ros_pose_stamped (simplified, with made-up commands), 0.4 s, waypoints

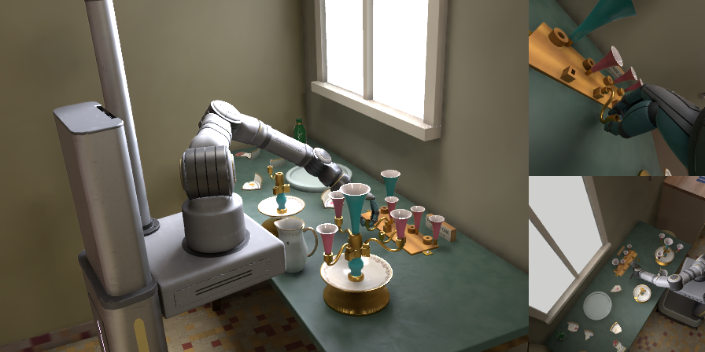R 542 75 53, -4 -29 -96, 76 -63 16, 9, tips 12 29 105, 18 52 107, 3 50 108. Base. Camera -328 -958 761, 44 81 -38, 86 -50 -7
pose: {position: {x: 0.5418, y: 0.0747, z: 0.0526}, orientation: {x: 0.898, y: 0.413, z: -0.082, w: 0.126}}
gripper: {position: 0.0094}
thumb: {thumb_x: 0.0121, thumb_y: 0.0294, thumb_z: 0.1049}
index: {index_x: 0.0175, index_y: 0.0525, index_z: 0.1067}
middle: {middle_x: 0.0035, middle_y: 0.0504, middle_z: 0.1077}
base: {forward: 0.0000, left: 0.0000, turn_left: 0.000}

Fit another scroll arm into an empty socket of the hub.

pose: {position: {x: 0.5392, y: 0.0754, z: 0.0846}, orientation: {x: 0.897, y: 0.415, z: -0.071, w: 0.135}}
gripper: {position: 0.0000}
thumb: {thumb_x: 0.0127, thumb_y: 0.0383, thumb_z: 0.1022}
index: {index_x: 0.0171, index_y: 0.0477, index_z: 0.1055}
middle: {middle_x: 0.0034, middle_y: 0.0455, middle_z: 0.1057}
base: {forward: 0.0000, left: 0.0001, turn_left: 0.000}
